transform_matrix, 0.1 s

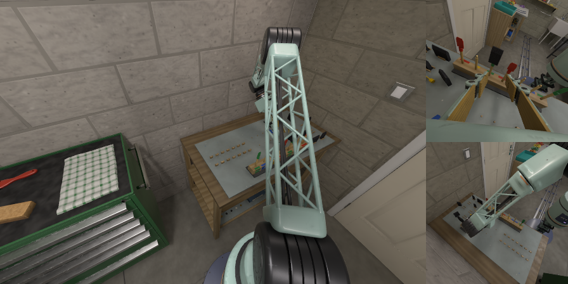R 548 -593 180, -77 -8 -63, -24 96 18, 55. Base. Camera 52 171 860, 63 -34 -70, -48 -88 0
matrix: -0.589 -0.238 -0.773 0.548 -0.286 0.955 -0.076 -0.593 0.756 0.176 -0.630 0.180; gripper: 0.055
base: 0.000 0.000 0.000

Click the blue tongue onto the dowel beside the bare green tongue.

matrix: -0.659 -0.347 -0.667 0.574 -0.397 0.914 -0.084 -0.613 0.639 0.210 -0.740 0.180
